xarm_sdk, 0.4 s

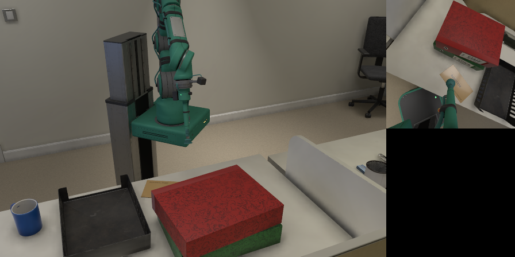R 295 -334 187, 18 -24 -95, -17 -96 21, 40. Camera 770 -1370 824, -36 82 -45, 92 40 -1
arm.set_servo_cartesian([295.4, -334.0, 187.4, 167.3, -12.5, -7.3])
arm.set_gripper_position(850)

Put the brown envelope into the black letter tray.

arm.set_servo_cartesian([268.0, -373.5, 98.4, 168.4, -9.0, 0.1])
